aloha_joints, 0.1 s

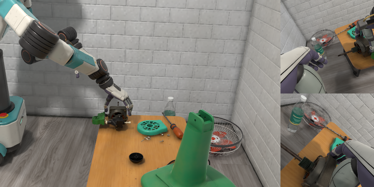R joints 89 63 -101 104 27 -47 82, 601 -304 329, -7 1 -100, 99 -14 -7, 90, tips 15 -5 122, 21 99 120, 4 101 123, -12 101 119, -28 98 100. L joints 30 1 -44 123 -8 -87 48, 483 -99 422, -6 -33 -94, -100 4 5, 88, tips 15 4 122, 21 -98 120, 4 -99 123, -13 -100 119, -28 -98 101. Torso joints 7. Camera 435 -1469 951, 20 89 -41, 98 -20 4
[0.531, 0.024, -0.774, 2.149, -0.142, -1.520, 0.831, 0.94, 0.015, 0.004, 0.122, 0.021, -0.098, 0.120, 0.004, -0.099, 0.123, -0.013, -0.100, 0.119, -0.028, -0.098, 0.101, 1.559, 1.100, -1.762, 1.819, 0.468, -0.823, 1.425, 0.97, 0.015, -0.005, 0.122, 0.021, 0.099, 0.120, 0.004, 0.101, 0.123, -0.012, 0.101, 0.119, -0.028, 0.098, 0.100, 0.007]

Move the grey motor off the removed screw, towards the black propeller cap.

[0.531, 0.024, -0.774, 2.149, -0.142, -1.520, 0.831, 0.94, 0.015, 0.004, 0.122, 0.021, -0.098, 0.121, 0.004, -0.100, 0.123, -0.012, -0.100, 0.120, -0.028, -0.098, 0.101, 1.559, 1.100, -1.762, 1.818, 0.468, -0.821, 1.425, 0.90, 0.015, -0.001, 0.122, 0.021, 0.095, 0.121, 0.004, 0.098, 0.123, -0.012, 0.097, 0.119, -0.028, 0.098, 0.100, 0.007]
